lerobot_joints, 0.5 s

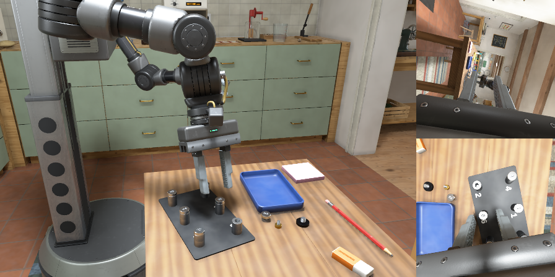R joints 58 87 -69 79 -71 -18 -25, 367 -771 68, 8 -33 -94, -96 -26 1, 40. L joints 26 -3 -35 82 -41 -3 -71, 522 -183 110, 26 -97 0, -1 0 100, 30. Torso joints 732. Camera 248 -1312 396, 17 91 -38, 98 -19 0
{"right_j1.pos": 58.2, "right_j2.pos": 86.8, "right_j3.pos": -69.2, "right_j4.pos": 78.9, "right_j5.pos": -71.1, "right_j6.pos": -18.0, "right_j7.pos": -24.7, "right_grip.pos": 37, "left_j1.pos": 26.1, "left_j2.pos": -2.7, "left_j3.pos": -34.7, "left_j4.pos": 82.2, "left_j5.pos": -41.1, "left_j6.pos": -3.2, "left_j7.pos": -70.8, "left_grip.pos": 27, "t1.pos": 732.1}

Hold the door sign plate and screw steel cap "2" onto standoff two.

{"right_j1.pos": 53.6, "right_j2.pos": 83.4, "right_j3.pos": -71.8, "right_j4.pos": 74.9, "right_j5.pos": -63.4, "right_j6.pos": -17.6, "right_j7.pos": -25.5, "right_grip.pos": 37, "left_j1.pos": 26.1, "left_j2.pos": -2.7, "left_j3.pos": -34.7, "left_j4.pos": 82.2, "left_j5.pos": -41.1, "left_j6.pos": -3.1, "left_j7.pos": -70.8, "left_grip.pos": 27, "t1.pos": 732.2}
